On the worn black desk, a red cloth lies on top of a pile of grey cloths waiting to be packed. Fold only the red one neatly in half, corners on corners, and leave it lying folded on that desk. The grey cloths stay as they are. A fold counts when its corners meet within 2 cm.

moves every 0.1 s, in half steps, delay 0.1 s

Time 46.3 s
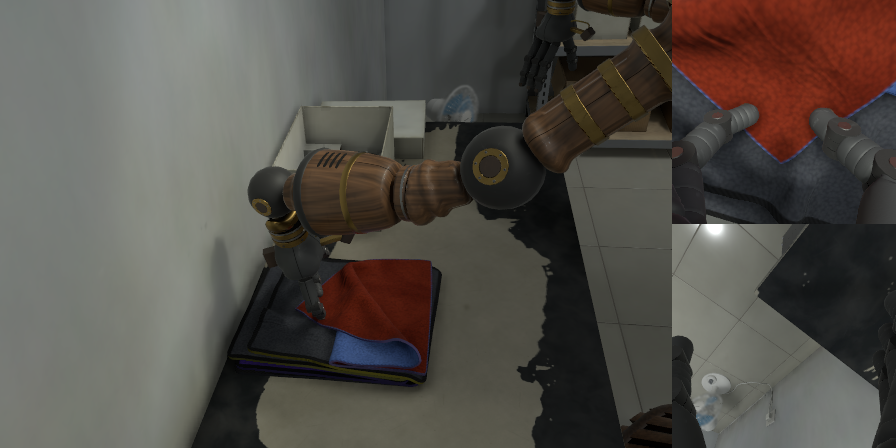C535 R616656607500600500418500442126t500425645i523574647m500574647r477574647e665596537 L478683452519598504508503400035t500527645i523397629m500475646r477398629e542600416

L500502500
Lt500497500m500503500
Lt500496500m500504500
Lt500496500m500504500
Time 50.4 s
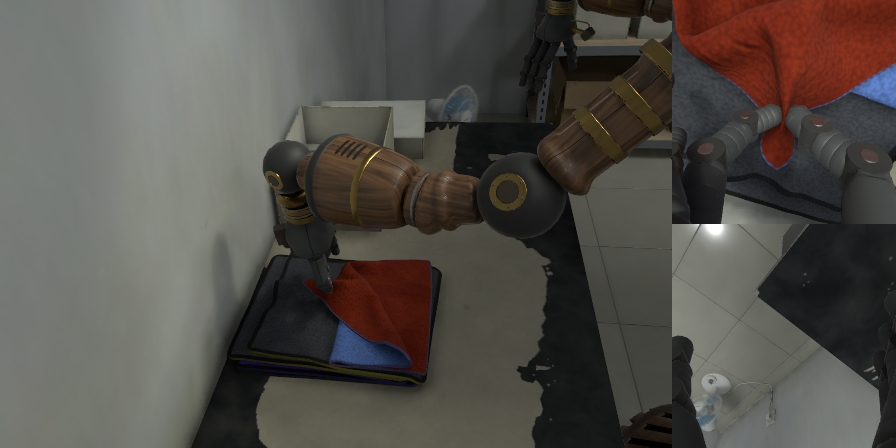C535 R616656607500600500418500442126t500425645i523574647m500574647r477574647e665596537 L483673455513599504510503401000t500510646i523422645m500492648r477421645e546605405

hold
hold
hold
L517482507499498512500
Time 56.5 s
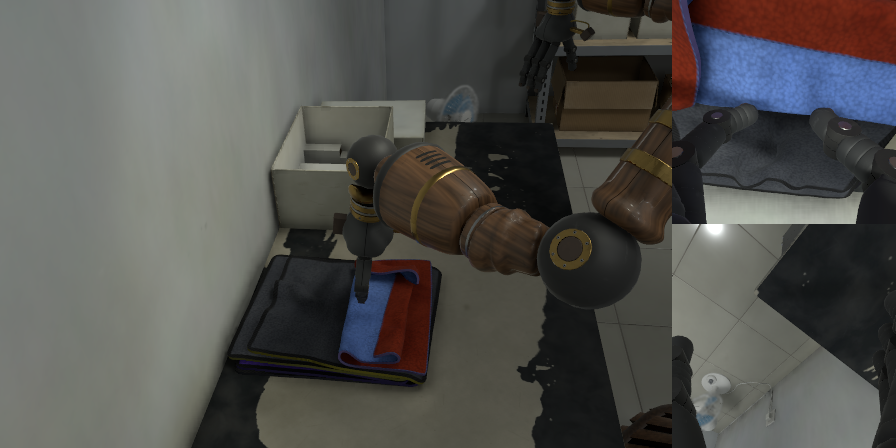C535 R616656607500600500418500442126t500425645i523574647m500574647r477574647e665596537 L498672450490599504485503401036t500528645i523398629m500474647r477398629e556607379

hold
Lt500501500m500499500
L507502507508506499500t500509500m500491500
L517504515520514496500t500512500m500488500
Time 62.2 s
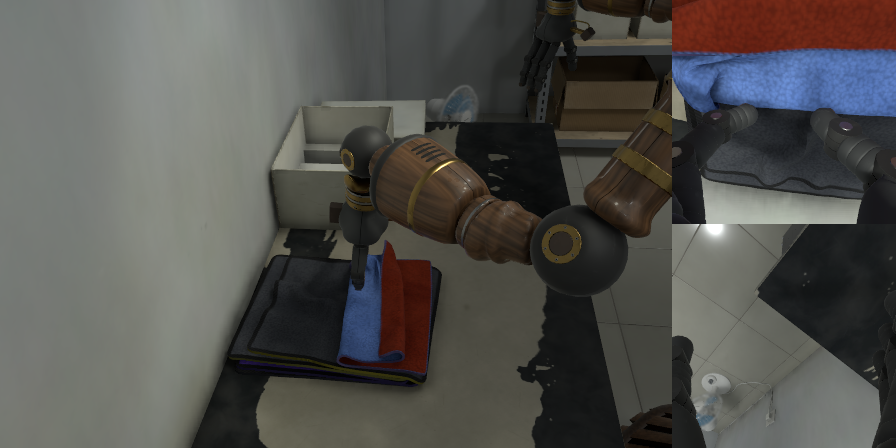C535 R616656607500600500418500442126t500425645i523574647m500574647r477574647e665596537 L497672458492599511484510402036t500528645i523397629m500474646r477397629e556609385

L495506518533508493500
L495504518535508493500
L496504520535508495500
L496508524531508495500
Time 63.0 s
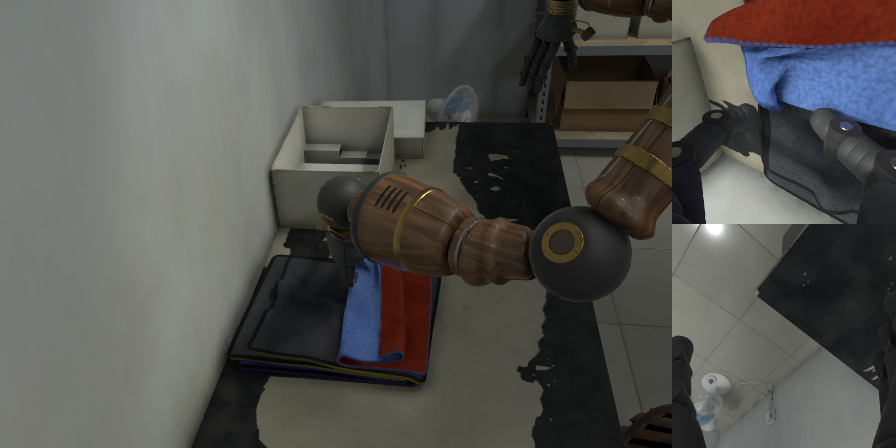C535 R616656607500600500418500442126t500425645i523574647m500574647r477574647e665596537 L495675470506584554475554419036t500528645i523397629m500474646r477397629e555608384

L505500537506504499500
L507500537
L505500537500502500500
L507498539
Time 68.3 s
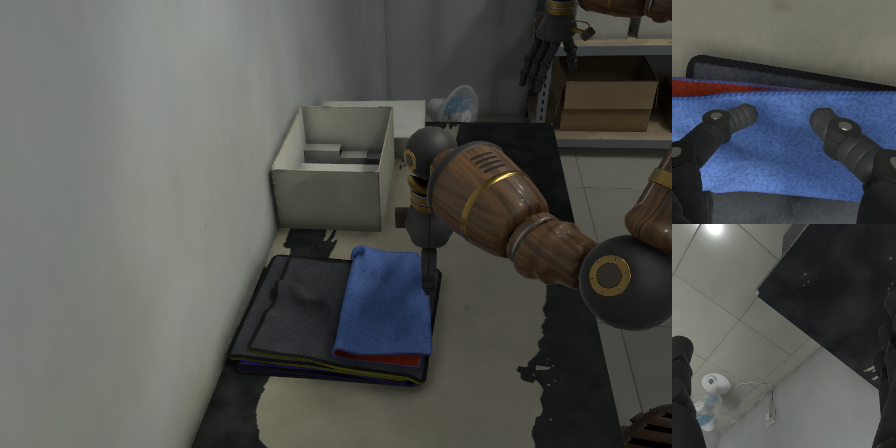C535 R616656607500600500418500442126t500425645i523574647m500574647r477574647e665596537 L525673454500600502486502401036t500528645i523397629m500474646r477397629e568614378

L470502498502496504500t500518500m500482500
L462506495500494506500t500525500m500476500
L460510495500492506500t500524500m500478500
L462516495501494508500t500516500
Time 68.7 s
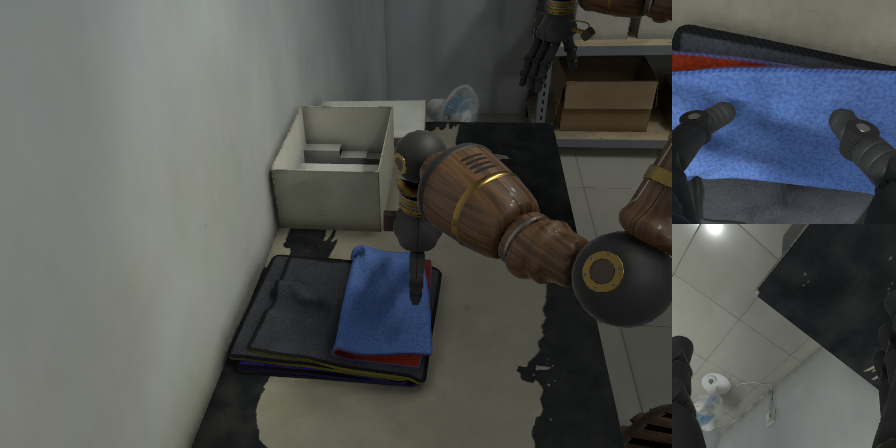C535 R616656607500600500418500442126t500425645i523574647m500574647r477574647e665596537 L518674453496600503490502401080t500549645i523397629m500451647r477397629e565613378

L466520495501494508500
L472520496501494508500
L480518498501496506500
L490510499
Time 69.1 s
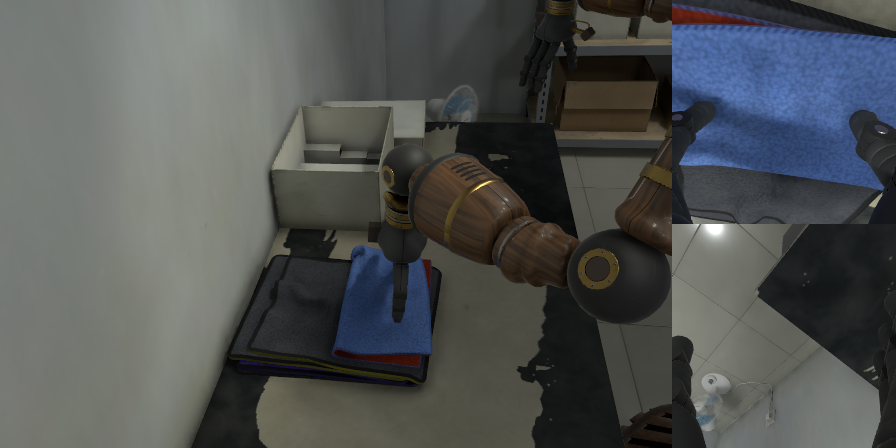C535 R616656607500600500418500442126t500425645i523574647m500574647r477574647e665596537 L511679452491600503494503400094t500557645i523397629m500445646r477397629e565613380

L496502500500500502500
hold
hold
hold
hold
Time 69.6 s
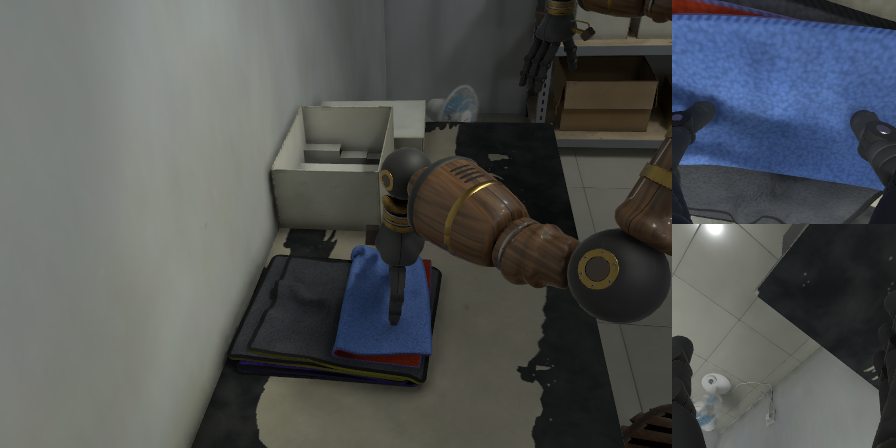C535 R616656607500600500418500442126t500425645i523574647m500574647r477574647e665596537 L511679452490599503494503400095t500557645i523397629m500445646r477397629e565614380

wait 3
L502506500498500500500
L502512500496500500500
L500512500
L500510498t500502500m500498500
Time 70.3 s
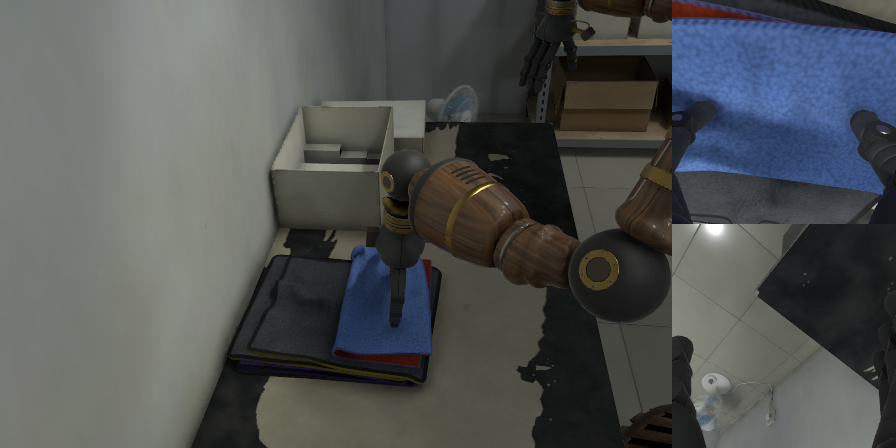C535 R616656607500600500418500442126t500425645i523574647m500574647r477574647e665596537 L511681452490600502494501400095t500557645i523397629m500445646r477397629e566615381

L500504496500502502500
L499500492500506502500t500503500m500497500
L499500490500510500500t500503500
L499500488500514500500t500504499m500497500
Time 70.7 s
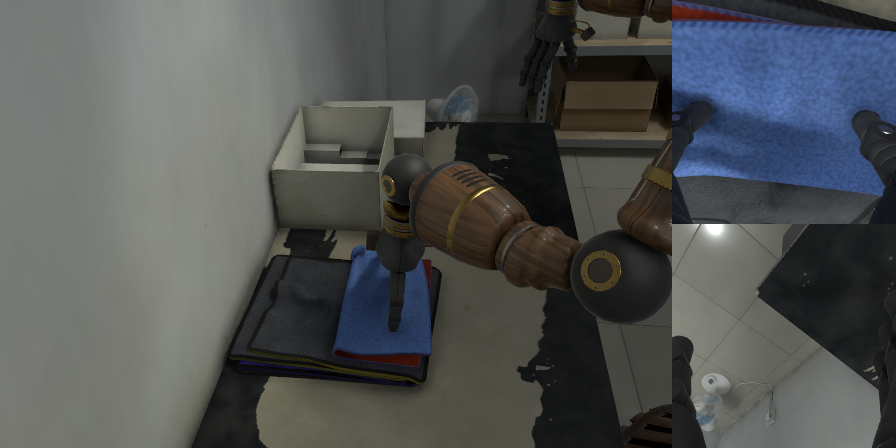C535 R616656607500600500418500442126t500425645i523574647m500574647r477574647e665596537 L511682451490599502489501401100t500559645i523397629m500442646r477397629e566614380

L497500484500514500500
L497500484500514500500t500504500m500497500
L497500486500514500500
L499498488500512500500t500503500m500498500
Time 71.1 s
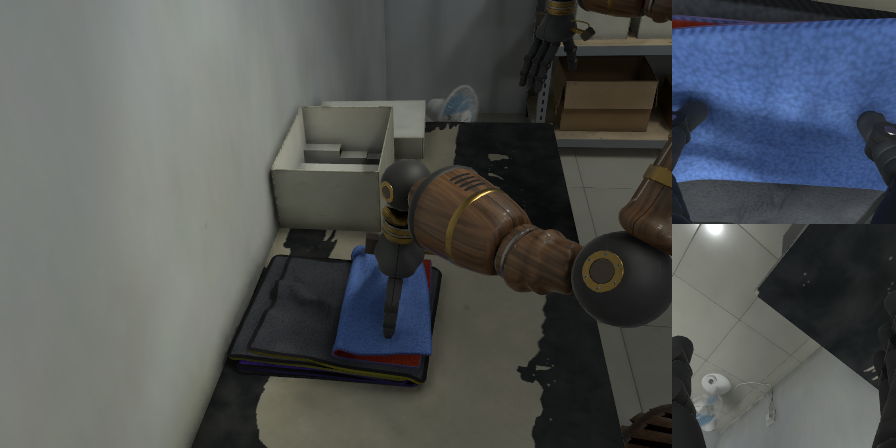C535 R616656607500600500418500442126t500425645i523574647m500574647r477574647e665596537 L510682447490599503478501402107t500563645i523397629m500438646r477397629e565612377

L499494494t500503500m500498500
L500488498t500502500
L504480498
L506478499
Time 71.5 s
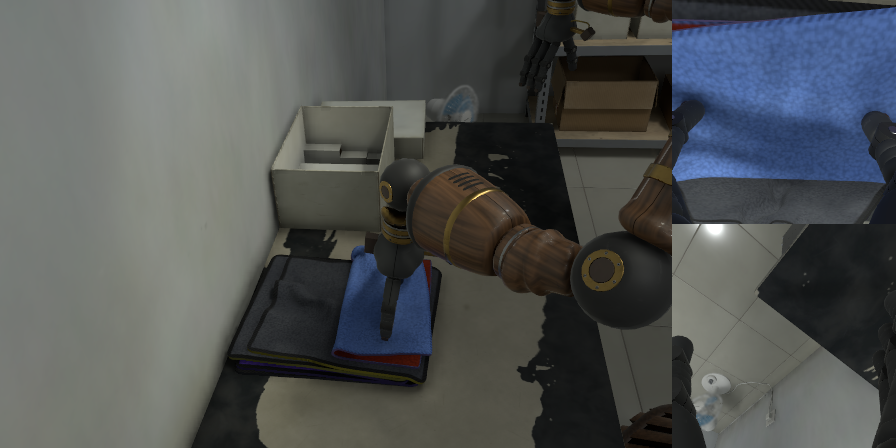C535 R616656607500600500418500442126t500425645i523574647m500574647r477574647e665596537 L510680447490599503476501403111t500566645i523397629m500437646r477397629e564610374

L504484498
hold
hold
hold
L501504514500488500500
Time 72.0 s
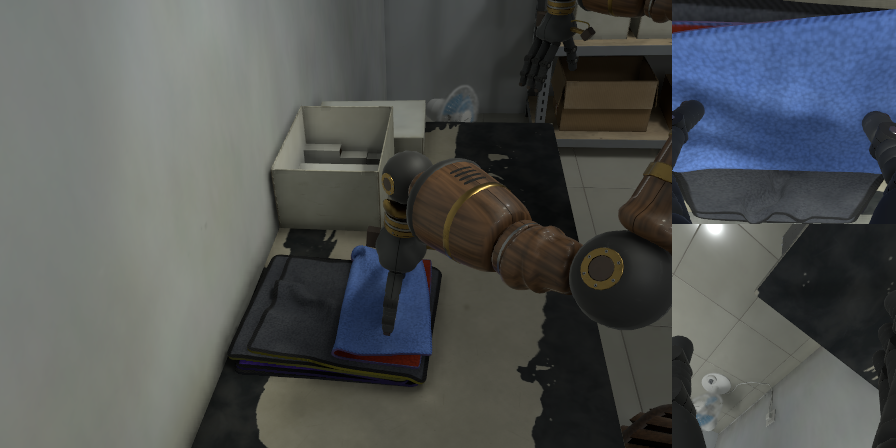C535 R616656607500600500418500442126t500425645i523574647m500574647r477574647e665596537 L511678446490599503476501403111t500566645i523397629m500437646r477397629e563609373

L502510526500474500500
L502516526500474500500
L500518520500482500500
L501516510
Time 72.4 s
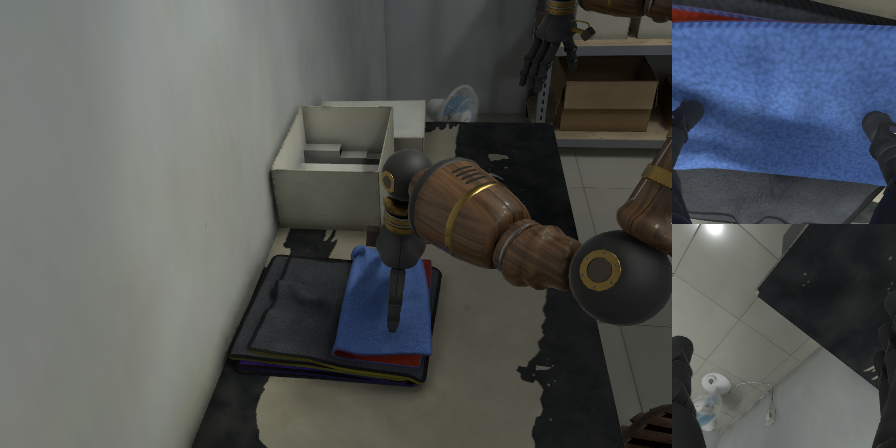C535 R616656607500600500418500442126t500425645i523574647m500574647r477574647e665596537 L511680451490599501492501400111t500566645i523397629m500437646r477397629e566615381

L500514502500498500500t500501500m500498500
L500508496500502500500
L499502492500506500500t500503500m500497500
L499500488500510500500t500503500m500497500
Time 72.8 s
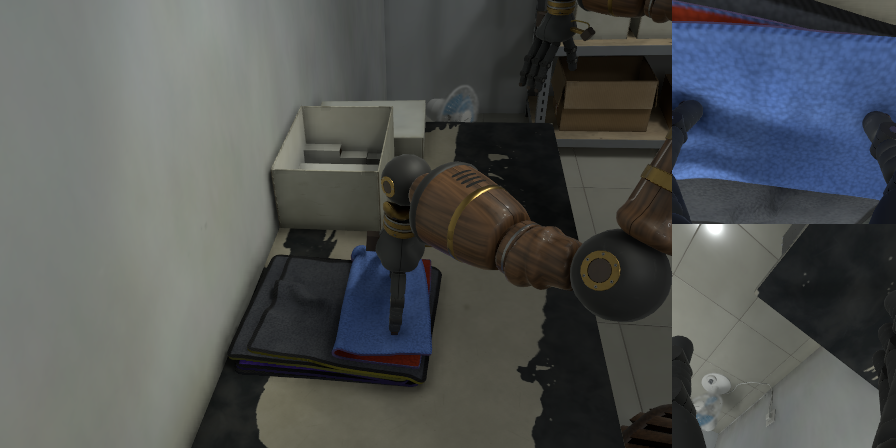C535 R616656607500600500418500442126t500425645i523574647m500574647r477574647e665596537 L511683452490599501493501400113t500566645i523397629m500435646r477397629e567616382

L499500486500514500500t500504500m500496500
L497500484500516500500t500504500
L497498484500514500500t500505500m500497501
L497500486500512500500t500504500
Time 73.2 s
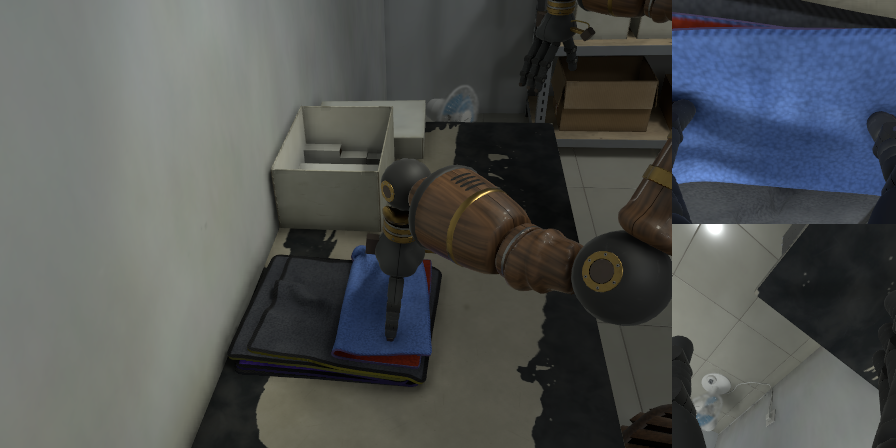C535 R616656607500600500418500442126t500425645i523574647m500574647r477574647e665596537 L510683449490599502482500402124t500571645i523397629m500429646r477397629e566613378

L499500490500512500500t500505499m500498500
L499494494m500499500
L500486498
L504480498t500501500m500501500
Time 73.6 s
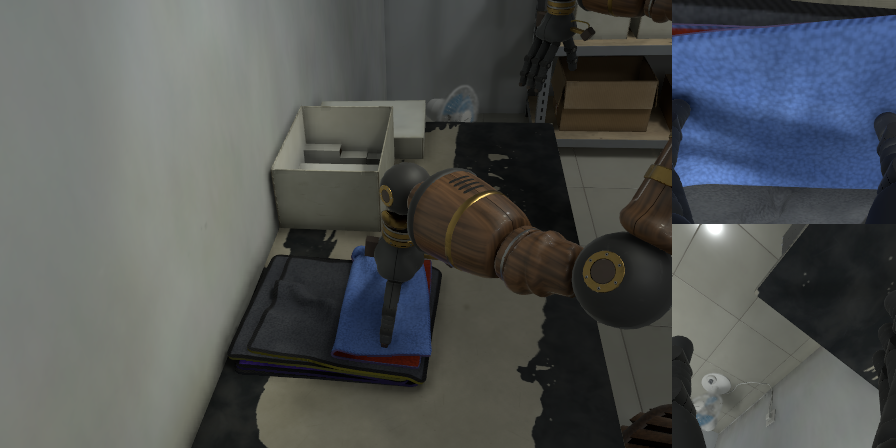C535 R616656607500600500418500442126t500425645i523574647m500574647r477574647e665596537 L510682447490599503476500403126t500575644i523397629m500427646r477397629e565611376

L508476497t500498501
L506484499
L502494500
hold
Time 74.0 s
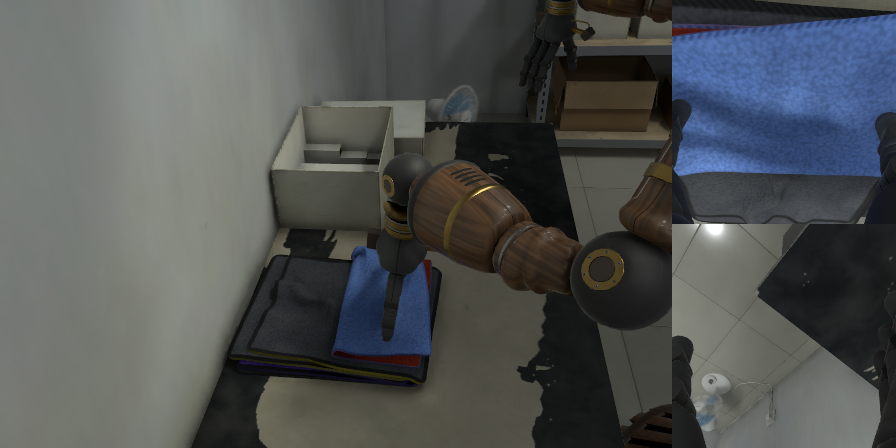C535 R616656607500600500418500442126t500425645i523574647m500574647r477574647e665596537 L511678446490599503476500403126t500575645i523397629m500428646r477397629e564609374

hold
L499504512500486500500
L500510522500474500500
L500514522500476500500
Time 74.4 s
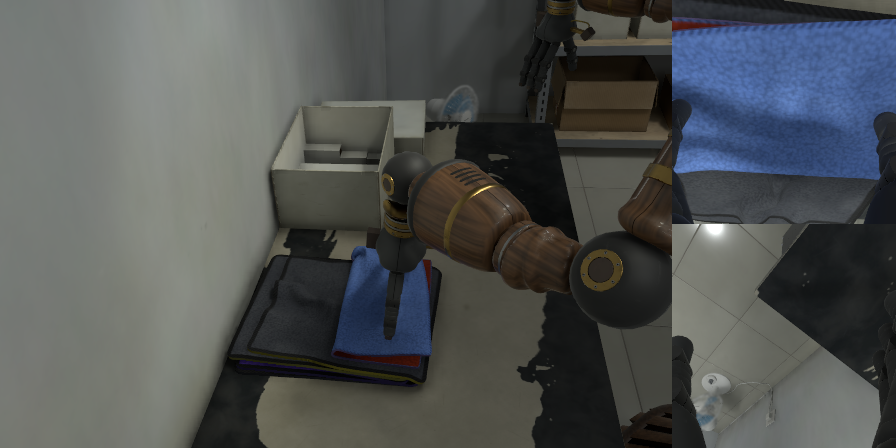C535 R616656607500600500418500442126t500425645i523574647m500574647r477574647e665596537 L511679449490599502486501401126t500574645i523397629m500428646r477397629e565612377

L499518514500482500500
L499518508
L500516502
L500508496500502500500
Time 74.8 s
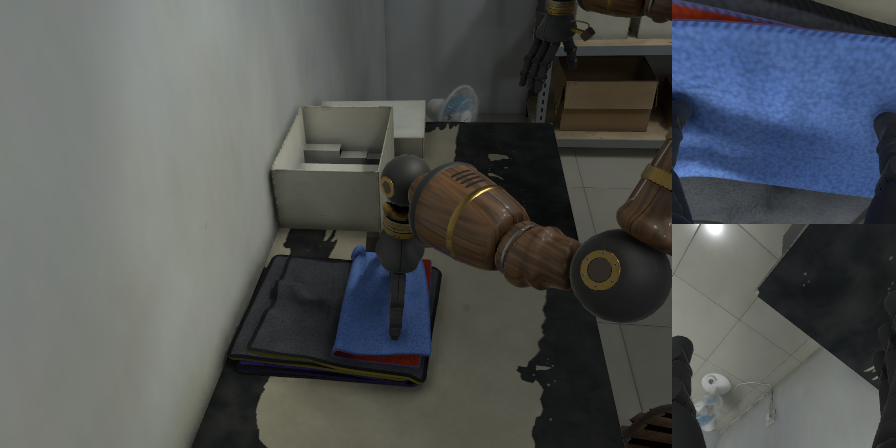C535 R616656607500600500418500442126t500425645i523574647m500574647r477574647e665596537 L511683451490600501494501400126t500574645i523397629m500428646r477397629e567615382

L499502492500506500500t500501500m500498500
L499502490500510500500
L497502488500512500500t500502500
L497500486500512500500
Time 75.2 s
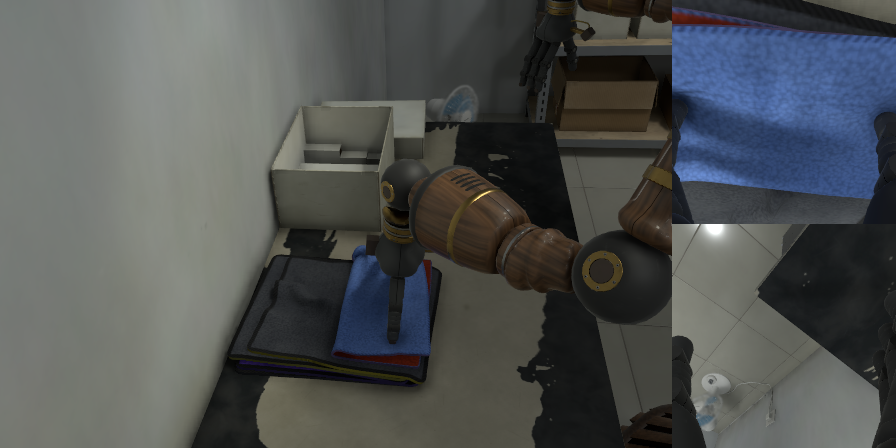C535 R616656607500600500418500442126t500425645i523574647m500574647r477574647e665596537 L510683449490600502487500401126t500575645i523397629m500424646r477397629e566614380

L497500486500512500500
L497502488500512500500m500502502
L499502490500510500500
L499500492500508500500m500503502
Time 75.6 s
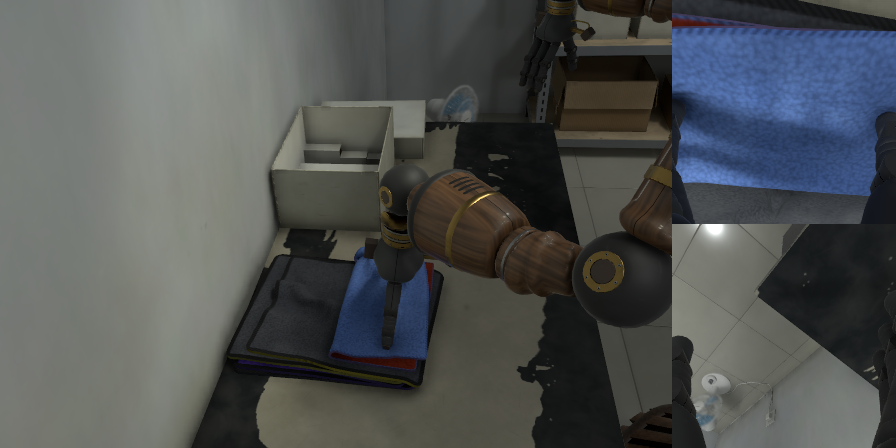C535 R616656607500600500418500442126t500425645i523574647m500574647r477574647e665596537 L510684447490600502479500402126t500576645i523397629m500424646r477397629e565612377

L499498494m500504501
L500494496500502500500
L502486498
L504476498
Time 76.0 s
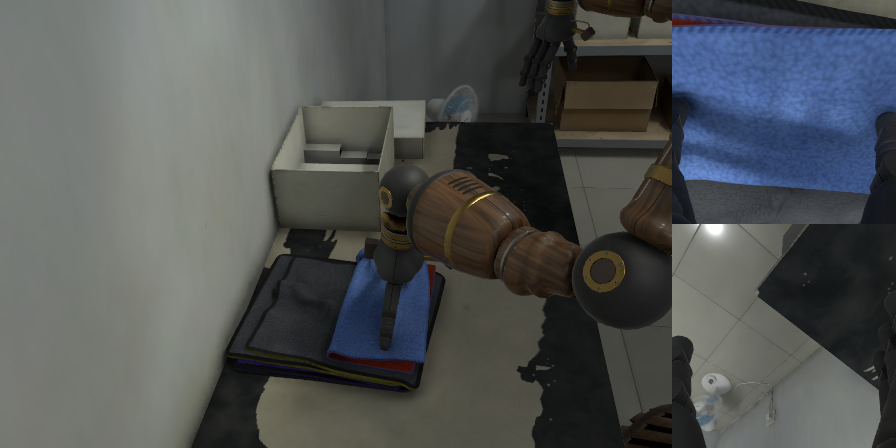C535 R616656607500600500418500442126t500425645i523574647m500574647r477574647e665596537 L510682446490599503477500403126t500576645i523397629m500427647r477397629e565611375

L508472499
L506482500m500499500
L502494500m500499499
hold
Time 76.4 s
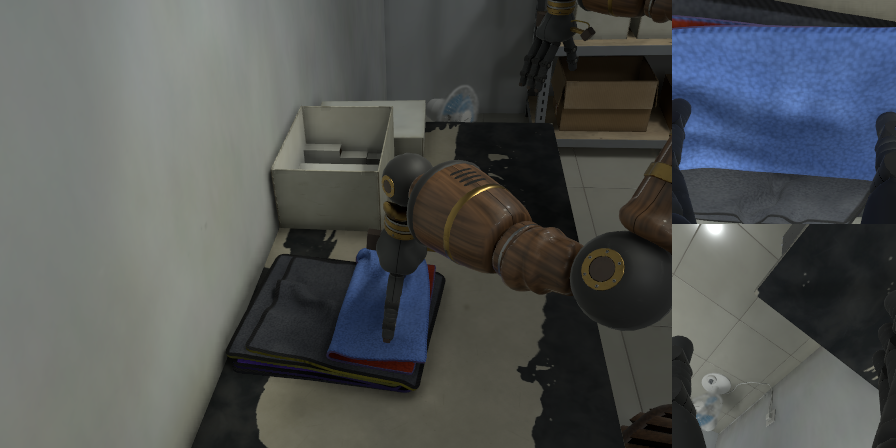C535 R616656607500600500418500442126t500425645i523574647m500574647r477574647e665596537 L511678446490600503477500403126t500576645i523397629m500427647r477397629e563609373

hold
L499494492500516498500t500491500m500507500
L497490484500530498500t500488500m500512500
L496490480500534498500t500489499m500512500
L496492482500534496500t500491499m500511500
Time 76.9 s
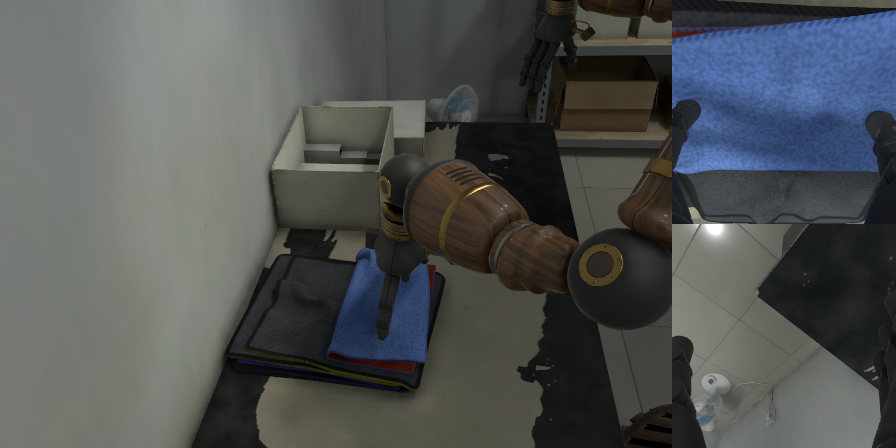C535 R616656607500600500418500442126t500425645i523574647m500574647r477574647e665596537 L510677443492600504460501408109t500565646i523397629m500438647r477397629e561605369

L496492482500534496500t500493500m500511500
L496492482500534498500t500493500m500511500
L496494482500534498500t500493500m500511500
L498496480500534496500t500493500m500511500
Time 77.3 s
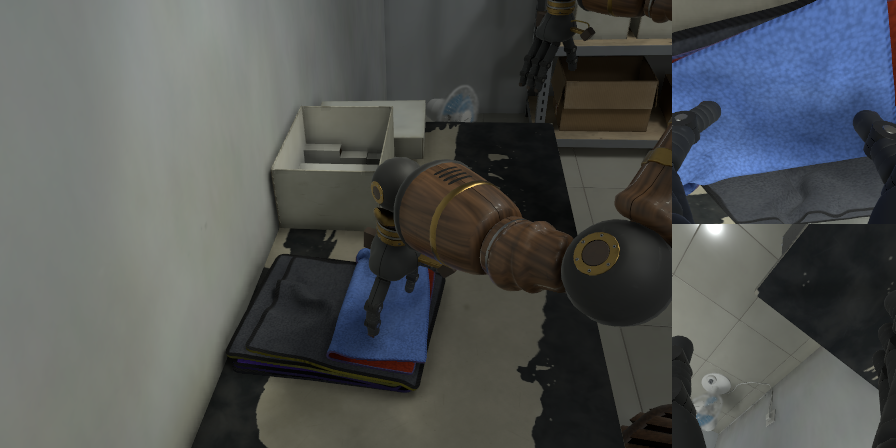C535 R616656607500600500418500442126t500425645i523574647m500574647r477574647e665596537 L509675439496600506437502422088t500557646i523397629m500451647r477397629e557599365

L496498480498534498500t500492500m500512500
L496500482498534498500t500492500m500512500
L498500482498534498500t500491500m500512500
L496500480496534500500t500491500m500512500
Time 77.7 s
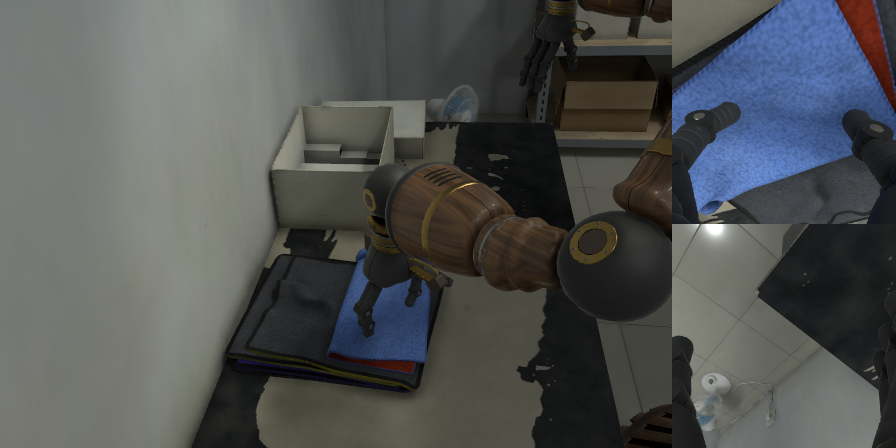C535 R616656607500600500418500442126t500425645i523574647m500574647r477574647e665596537 L509675435499600506421503439069t500550646i523397629m500463647r477397629e556595363

L496500480496534500500t500491500m500505500
L498500480498534498500t500491499m500505499
L498500480498534498500t500490499
L496502480498532500500t500489500m500503500
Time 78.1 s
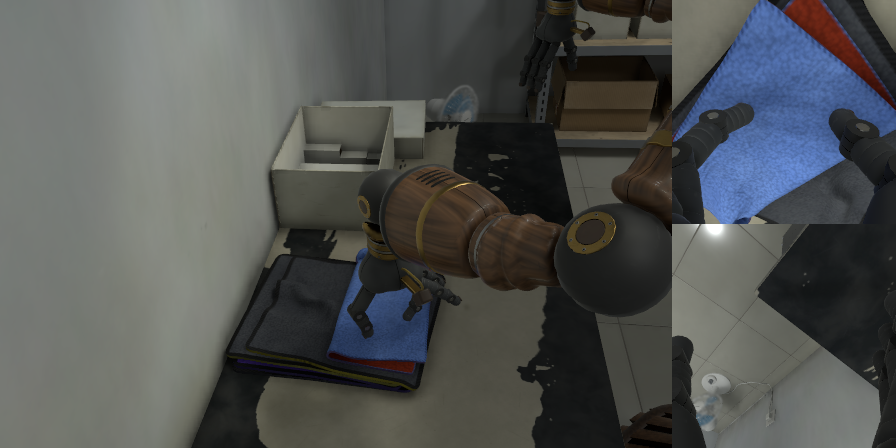C535 R616656607500600500418500442126t500425645i523574647m500574647r477574647e665596537 L508675430501600503406502465048t500539645i523397629m500473646r477397629e554591361

L496502482498532500500t500492500m500500501
L498502482496534500500t500495499i500502502m500510498r500502502
L498502480496534500500t500497500i500500501m500501500r500500501
L498504480498534500500t500495499m500506498
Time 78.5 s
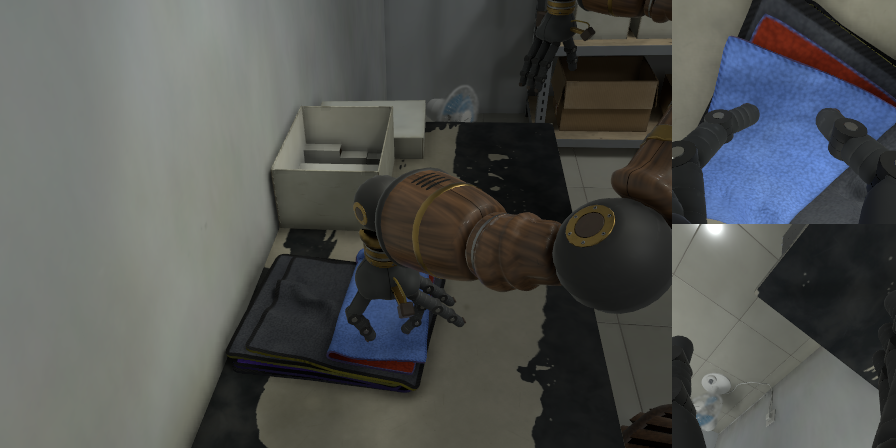C535 R616656607500600500418500442126t500425645i523574647m500574647r477574647e665596537 L507676426502600501401502490035t500531645i523398630m500478646r477398630e553589360

L498510480500534498500t500488498i500503502m500513496r500503502
L498516482500530500500t500497500i500500499m500496501r500499499
L497510488500518500500i500497497r500497497
Lt500503501i500498498r500496496
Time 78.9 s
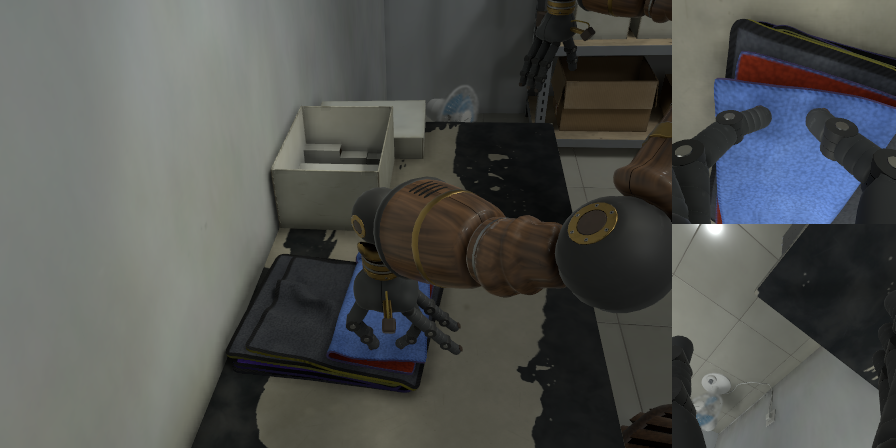C535 R616656607500600500418500442126t500425645i523574647m500574647r477574647e665596537 L507679422503600500401503511030t500526644i523402633m500478646r477400632e553588359

Li500498498r500496496
Li500498498m500499500r500497498
L502502500i500497498
L502510500i500497498
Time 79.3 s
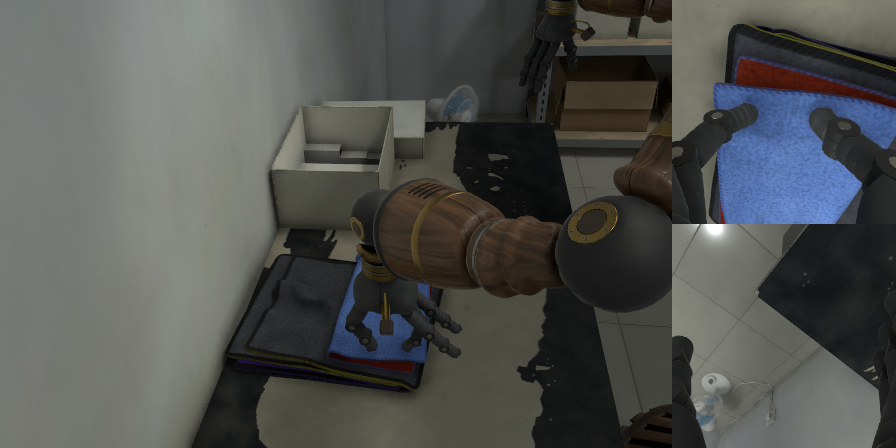C535 R616656607500600500418500442126t500425645i523574647m500574647r477574647e665596537 L507679422503600500401503511035t500527645i523403634m500474647r477399630e553588359

L500518500i500496496
L502520500i500496497
L502514500t500496500m500504500
L498508500m500505500
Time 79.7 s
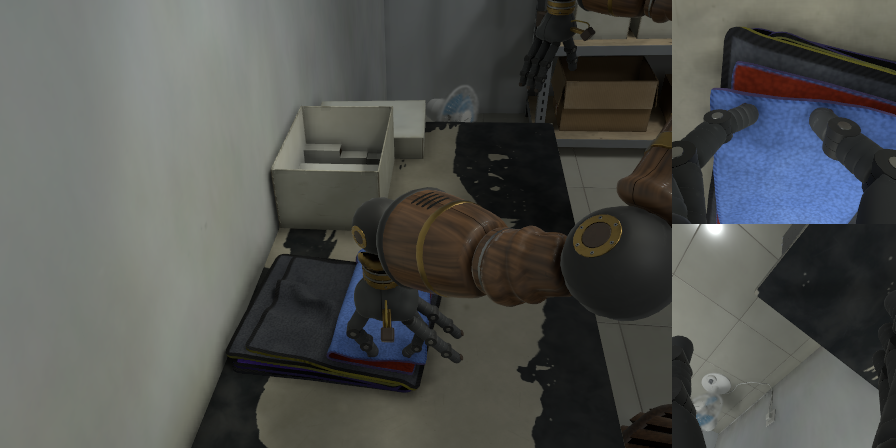C535 R616656607500600500418500442126t500425645i523574647m500574647r477574647e665596537 L507683422503600500401503511034t500527645i523399631m500475647r477398629e555593360

L496502500t500495500m500505500
L496500500t500495500m500505500
L494500500t500495500m500505500
L494500500t500495500m500506500
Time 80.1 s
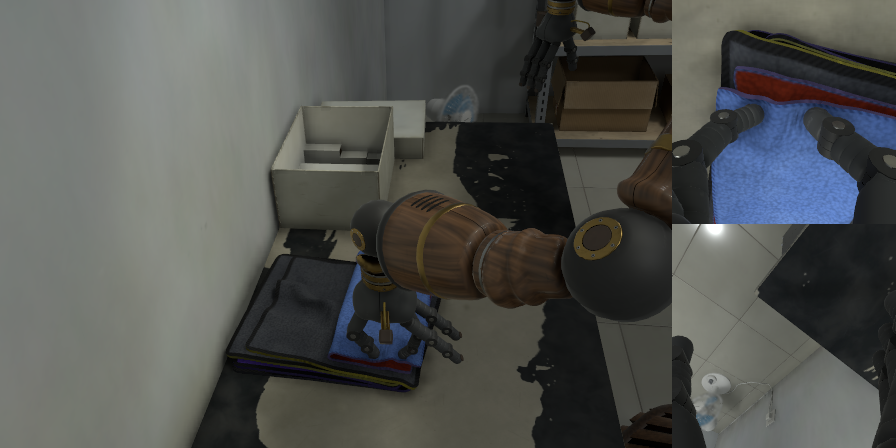C535 R616656607500600500418500442126t500425645i523574647m500574647r477574647e665596537 L506683422503600500401503511025t500522645i523398629m500479647r477398629e555593361

L494500500t500495500m500506499
Lt500495500m500507499
L496502500t500495500m500506499
L494502500t500495500m500506500
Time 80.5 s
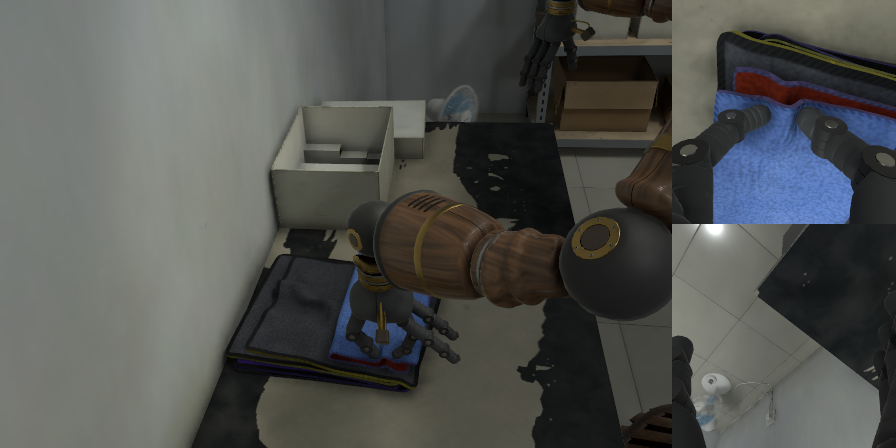C535 R616656607500600500418500442126t500425645i523574647m500574647r477574647e665596537 L505683422503600500401503511015t500517645i523397629m500484647r477398629e555594361

L494500500t500495500m500505500
L496500500t500495500m500506500
L496500498t500495500m500507499
Lt500495500m500507499
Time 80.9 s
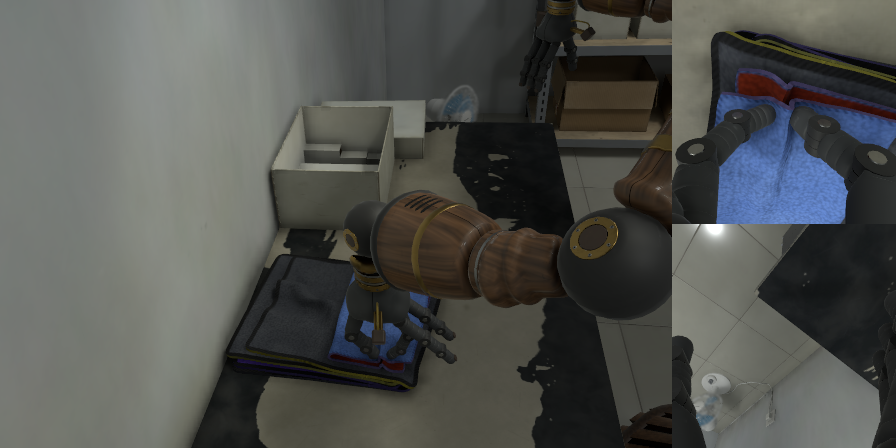C535 R616656607500600500418500442126t500425645i523574647m500574647r477574647e665596537 L504683422503600500401503511006t500512645i523397629m500488648r477398629e555594362

L498502500t500494500m500507499
Lt500494499m500507499
Lt500493499m500503498
Lt500490495i500502502m500517492r500502502
Lt500482490i500506505m500530483r500506505
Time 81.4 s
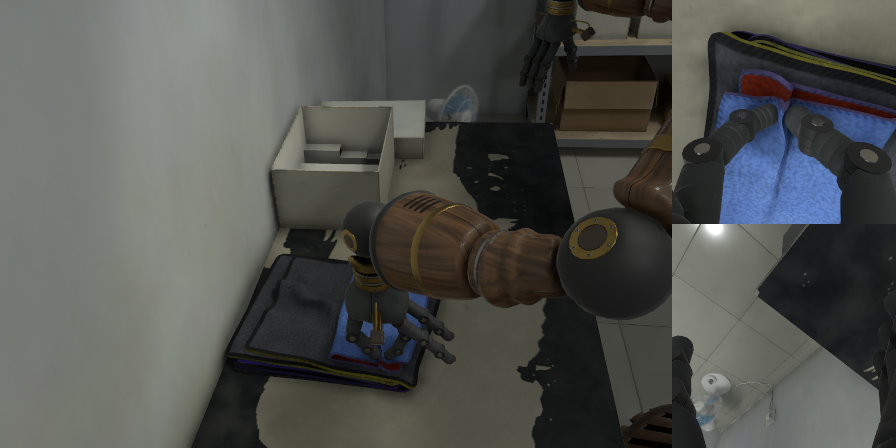C535 R616656607500600500418500442126t500425645i523574647m500574647r477574647e665596537 L503683422503600500401503511002t500508646i523398629m500489648r477398629e555594362

Lt500476485m500540474
Lt500476486i500506505m500539475r500506505
Li500506505r500506505
Li500506505r500507505
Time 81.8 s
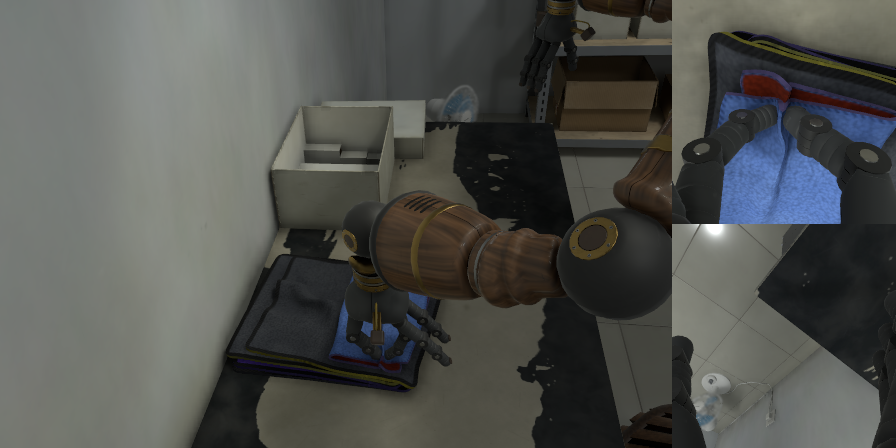C535 R616656607500600500418500442126t500425645i523574647m500574647r477574647e665596537 L503683422503600500401503511001t500508645i523405635m500490648r477405635e555594362

Li500507505r500507505
Li500504503
Lr500505503
Li500501501
